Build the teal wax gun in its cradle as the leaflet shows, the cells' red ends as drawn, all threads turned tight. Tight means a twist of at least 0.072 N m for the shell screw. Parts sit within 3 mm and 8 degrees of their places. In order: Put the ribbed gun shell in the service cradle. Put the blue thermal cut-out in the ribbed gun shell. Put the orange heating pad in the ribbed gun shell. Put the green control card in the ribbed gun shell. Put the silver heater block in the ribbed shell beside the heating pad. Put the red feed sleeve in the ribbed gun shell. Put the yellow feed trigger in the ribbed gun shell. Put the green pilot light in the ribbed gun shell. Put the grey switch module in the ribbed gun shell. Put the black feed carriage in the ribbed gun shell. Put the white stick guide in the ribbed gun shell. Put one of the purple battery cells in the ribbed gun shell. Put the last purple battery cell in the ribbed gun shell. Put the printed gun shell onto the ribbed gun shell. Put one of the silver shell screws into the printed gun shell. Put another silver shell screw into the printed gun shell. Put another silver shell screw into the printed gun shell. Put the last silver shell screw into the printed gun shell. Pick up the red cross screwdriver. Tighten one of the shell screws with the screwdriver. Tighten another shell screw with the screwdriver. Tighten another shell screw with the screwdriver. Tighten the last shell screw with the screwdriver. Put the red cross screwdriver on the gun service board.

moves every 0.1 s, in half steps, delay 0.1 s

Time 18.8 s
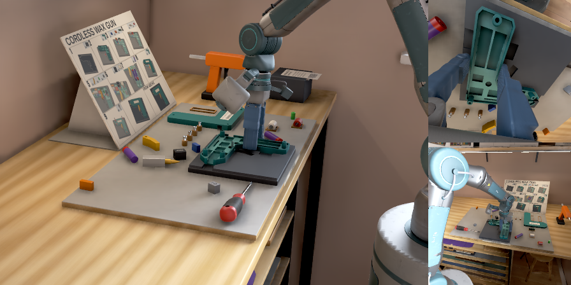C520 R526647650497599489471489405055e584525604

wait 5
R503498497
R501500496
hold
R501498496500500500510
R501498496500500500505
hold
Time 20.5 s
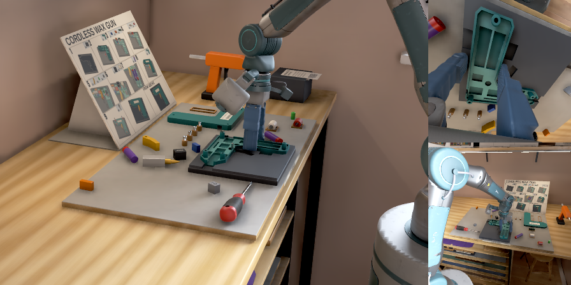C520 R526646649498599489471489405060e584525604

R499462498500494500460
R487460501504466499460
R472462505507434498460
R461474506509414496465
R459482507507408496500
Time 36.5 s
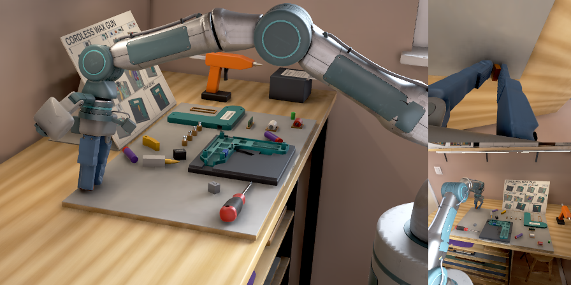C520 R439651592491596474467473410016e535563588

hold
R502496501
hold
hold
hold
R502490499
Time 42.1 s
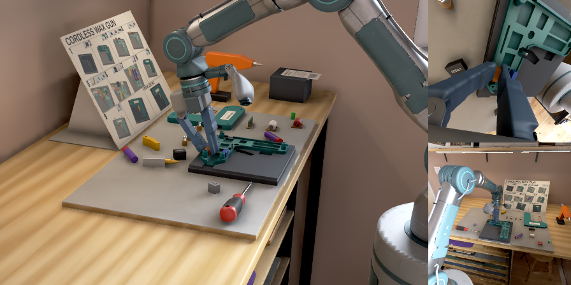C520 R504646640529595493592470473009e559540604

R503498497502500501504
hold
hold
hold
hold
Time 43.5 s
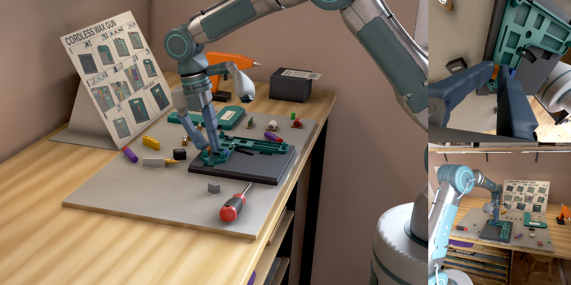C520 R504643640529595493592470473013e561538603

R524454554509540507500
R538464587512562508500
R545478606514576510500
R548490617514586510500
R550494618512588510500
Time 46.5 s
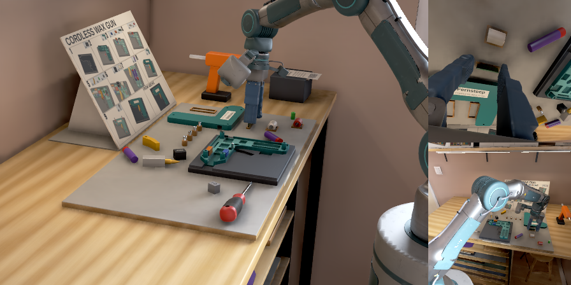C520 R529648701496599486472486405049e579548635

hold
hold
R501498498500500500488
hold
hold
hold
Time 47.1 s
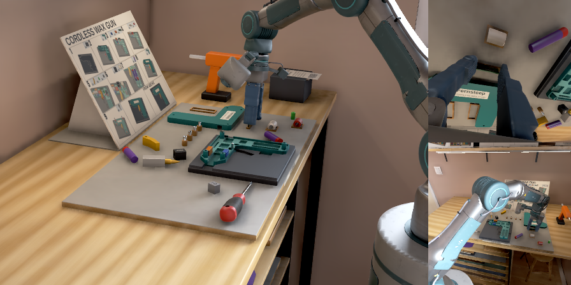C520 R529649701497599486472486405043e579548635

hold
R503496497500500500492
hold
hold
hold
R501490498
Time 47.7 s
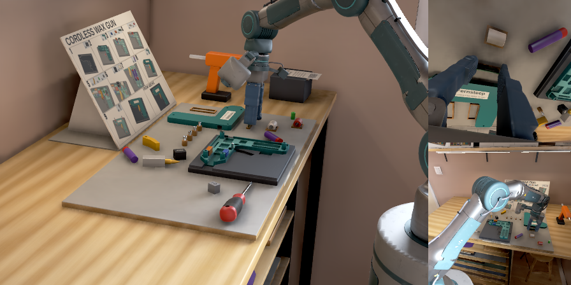C520 R529649701497599486472486405042e579548635

R501480498
R501466498
R500458492
R490448468
R477446440
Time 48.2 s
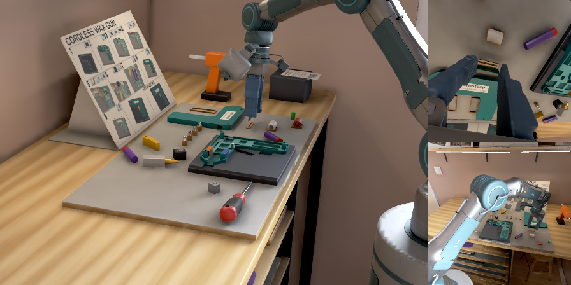C520 R527639697496599486472486405042e580544632

R460456406
R450472382
R445486370
R447494371
R449498376
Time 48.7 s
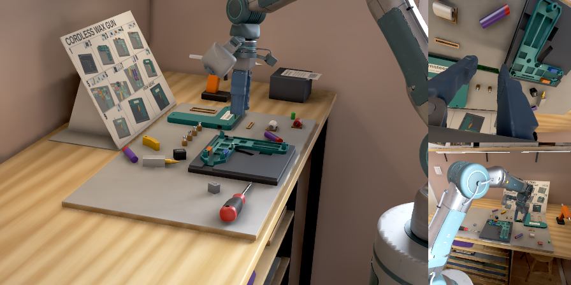C520 R516635671497599487472487405042e578533615

R452500383
R457506399
R466514420
R480524451
R492528477
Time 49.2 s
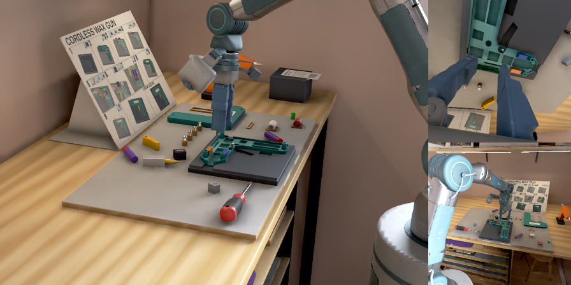C520 R506638649497599487472487405042e575530605

R498520491
hold
hold
hold
hold
hold
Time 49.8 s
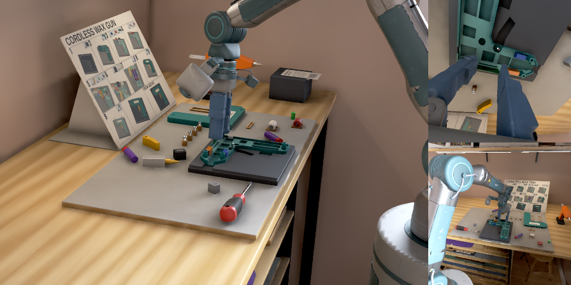C520 R505641648497599486472486405042e574530606

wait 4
R501504498
R501510498499498498500
R501510498
R501506498
R503502497
R503502497
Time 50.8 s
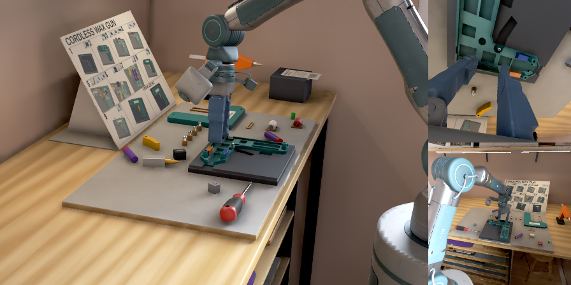C520 R505643648498599486473486405042e573532607

R502502499
R501502498
hold
hold
hold
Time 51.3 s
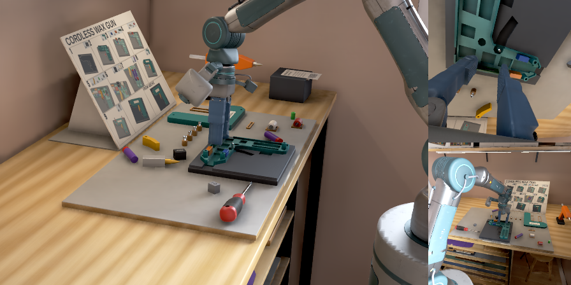C520 R505644648498599486473486405042e573532607

R503500497
R503502497500496500500
R503502497500490500500
R503500497500484500500
hold
hold
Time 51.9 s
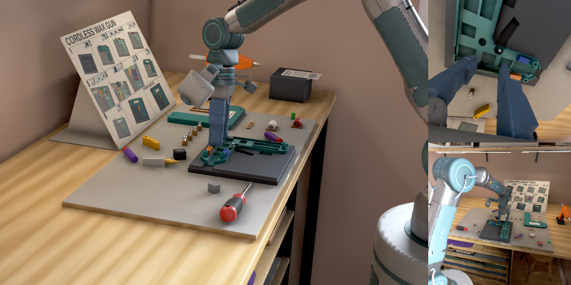C520 R506644648499599485478486404043e572532607

hold
R501498498502496501510
R502498499502496501503
hold
R502498499
hold
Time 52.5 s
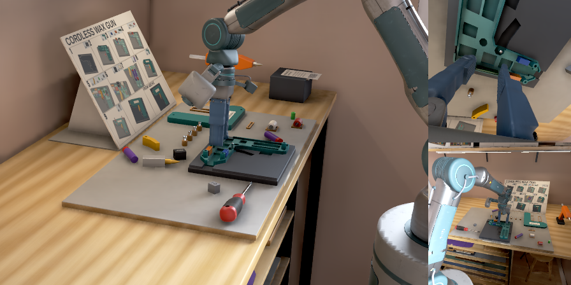C520 R506645648499599486479486403046e572532607

hold
hold
hold
R501496496
R501492496
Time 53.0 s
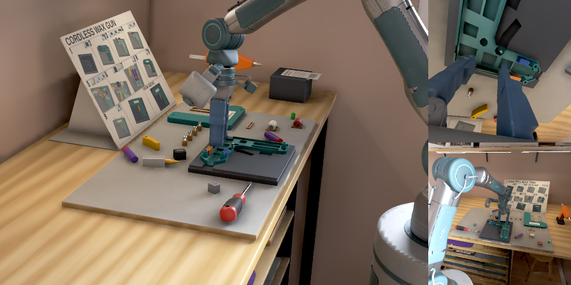C520 R506645648499599486480486403046e572532607

R501486496
R501480498
R502472499
R499466496500494500509
R481470484502464501500
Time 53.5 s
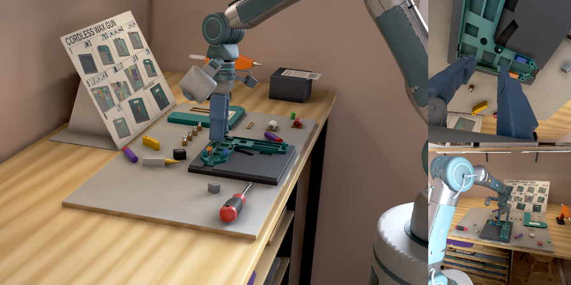C520 R506640648499599486481486403046e574530605

R460482470504430499500
R448494463506410500500
R448496463504406499500
R451496466502408499500
R449496465501408496500
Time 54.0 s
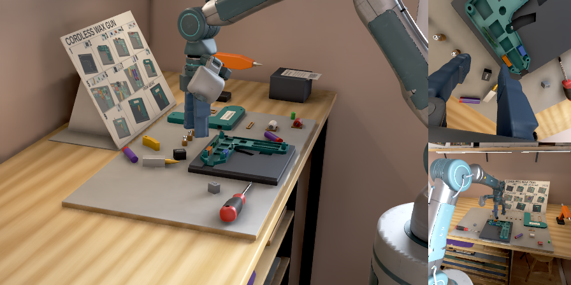C520 R494637640508599492550489414055e565535602

R450498463499408496500
R450498463496408493500
R455500467496414493500
R458502472495422495500
R466504474495436495500
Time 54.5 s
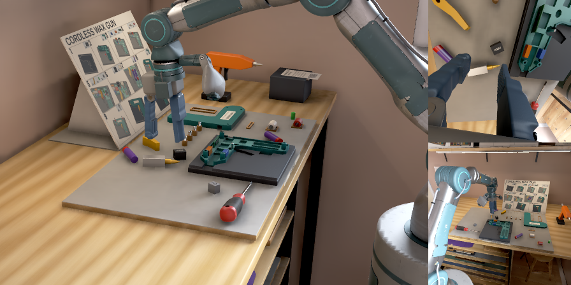C520 R481638632517598498595483474055e554542598

R472504480495448495500
R481510484495462495500
R488514490497476497500
R495510495
R501504498
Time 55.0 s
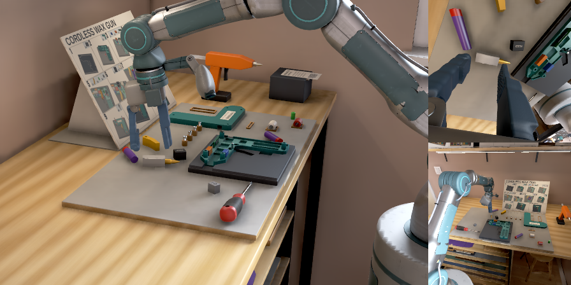C520 R476641629521598500598479504055e548548597

hold
hold
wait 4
R502496501
hold
hold
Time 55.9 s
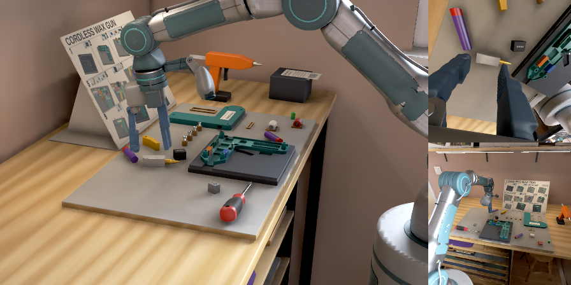C520 R476641629521598500598479504055e548548597

R502498499
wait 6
R505510497
R507522498
R507528498
R502524499
R502516499
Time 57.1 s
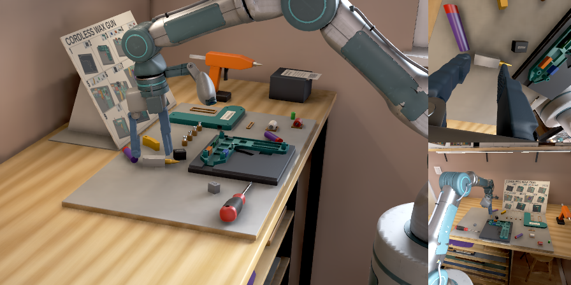C520 R477645629521598500598479504055e547549597

R501510498
hold
hold
hold
R502498501500500500488
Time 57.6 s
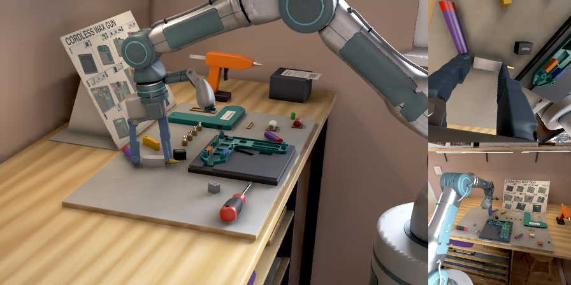C520 R477647629521598500598479504055e547549597

hold
hold
hold
hold
hold
R502490499500500500490
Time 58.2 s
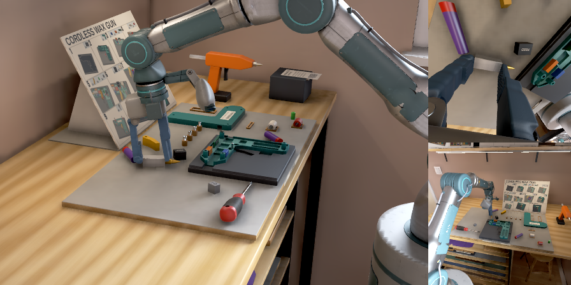C520 R477648629521598500598479504049e547549597

R502480499
R502466499
R505458497501506502500
R519454499503534505500
R535456499504568509500
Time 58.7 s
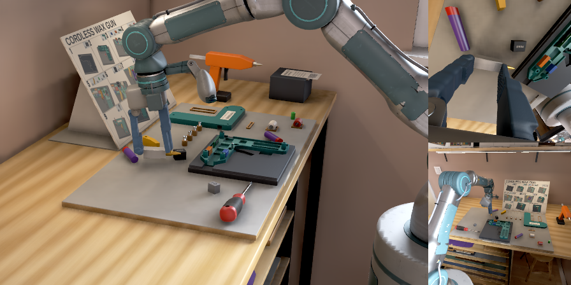C520 R478640629520598500598480495048e550545597

R546466500504592509500
R550478499504600509500
R548488499500602506500
R548492499498602506500
R548494499495602503500
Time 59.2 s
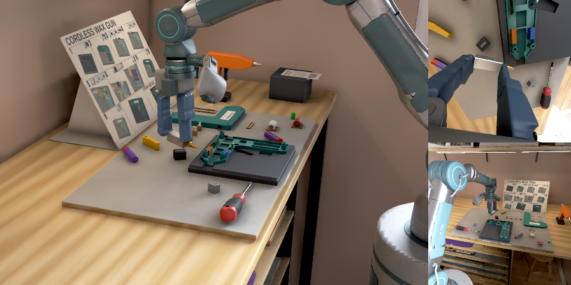C520 R489635629508599491561488422048e564534597

R548496499493600502500
R546498498492594500500
R540502499492584500500
R534504499490568497500
R525506499492552498500
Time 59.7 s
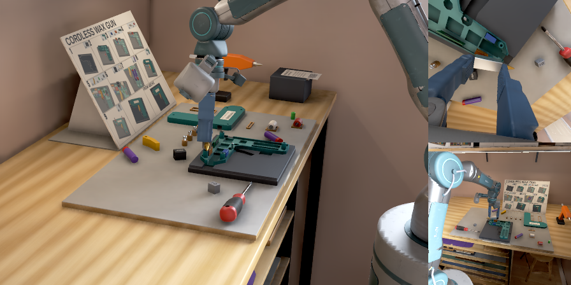C520 R500636629497598482489482402048e574527597

R517514498496532499500
R509520498498516499500
R504516499500506500500
R502506499
hold
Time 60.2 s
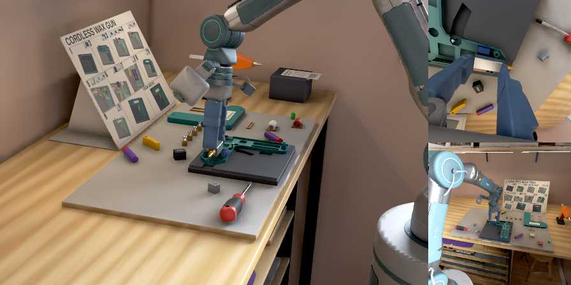C520 R502640629495598481473480406048e575527598

hold
hold
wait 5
R501504498500502500500
R501508498
R501510498
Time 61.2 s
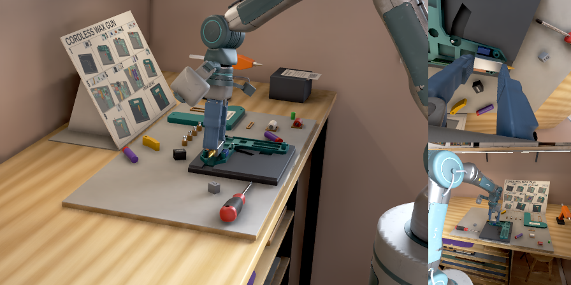C520 R502641629495598481472480406048e575527598

R501506498
R502504499
R502502499
R501502498
R501504498
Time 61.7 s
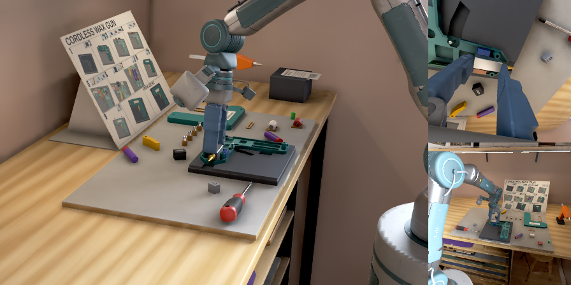C520 R502642629494598481472480406048e574528599

hold
hold
R503496497498500501500
R503492497
R502490499
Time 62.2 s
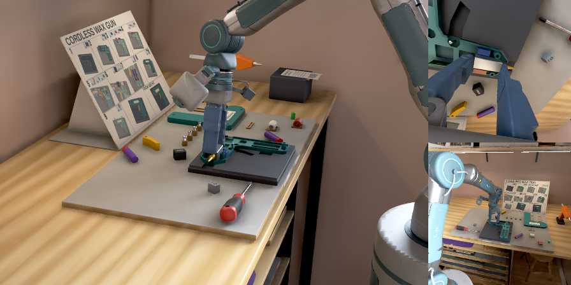C520 R502642629494598481472480406048e575527599

R501492498
hold
hold
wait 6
R502500499
R502502499
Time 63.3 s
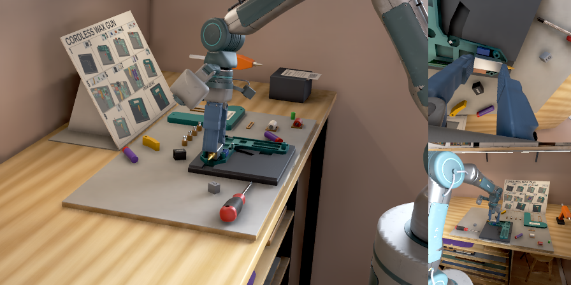C520 R502641629494598480472480406048e575527599

R501504498
R501504498
hold
R502504499498498499500
hold
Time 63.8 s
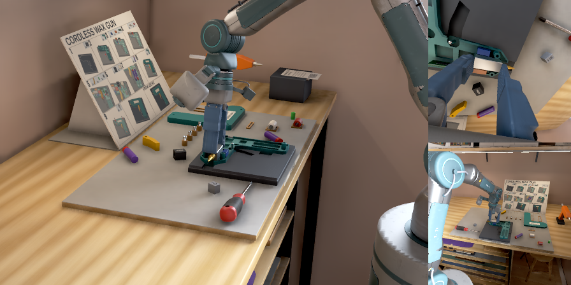C520 R502642629494598481472480406048e574528599

hold
hold
R501500498
R502496499
hold
R502496499
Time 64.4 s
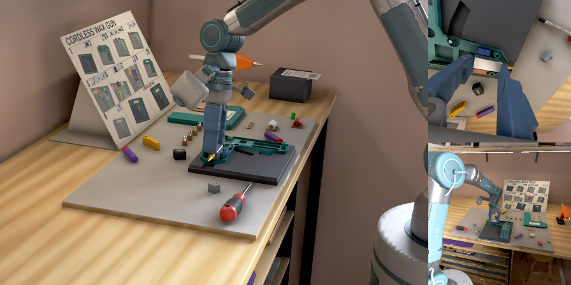C520 R502642629495598480473479406048e574528599

R501498498
R501502498
R502504499
R502504499
hold
hold
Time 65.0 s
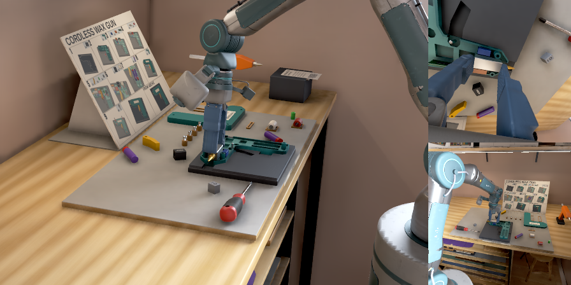C520 R502642629495598481473480406048e574528599

R501500496
R502496494
hold
hold
R502500499
R501502498
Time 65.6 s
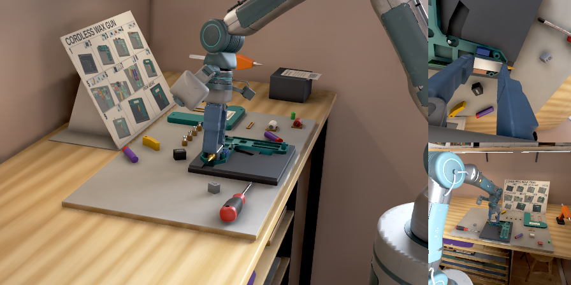C520 R502642629495598480473479406048e574528599

R501504498
hold
hold
R501500498
R501496498
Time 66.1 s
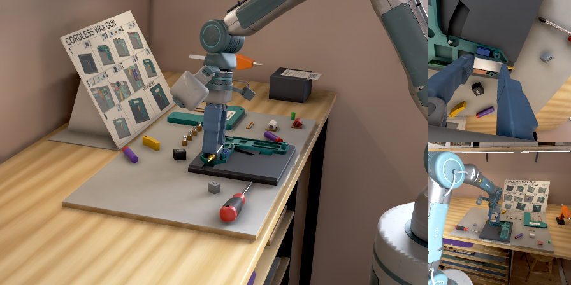C520 R502642629495598481472480406048e574528599

R500494500
R502496501
R502500499
R503502497
R501502496
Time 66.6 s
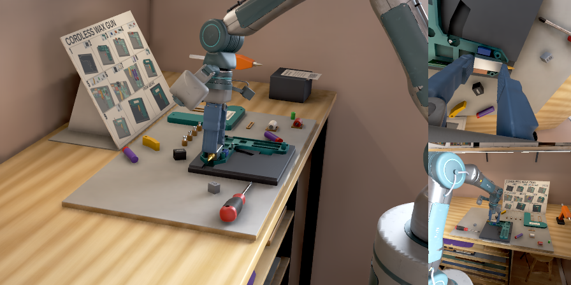C520 R502642629495598480473479406048e574528599

R501504496
hold
hold
R503500497
R505496497
hold
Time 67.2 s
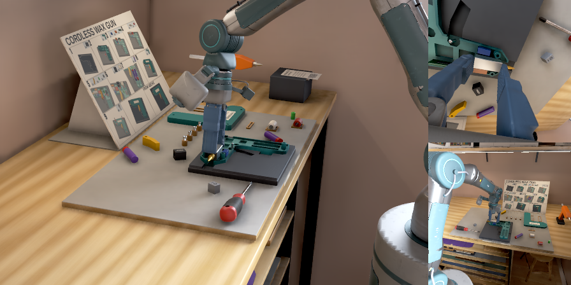C520 R502642629495598481473480406048e574528599

hold
R503498497
R501500496
R501502496
R501504498
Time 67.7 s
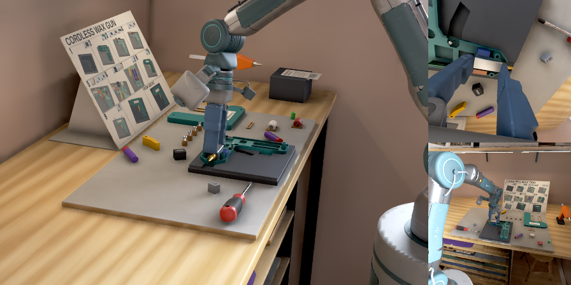C520 R502642629495598480473480406048e574528599

hold
hold
R500500500
R498496499
hold
R500496500
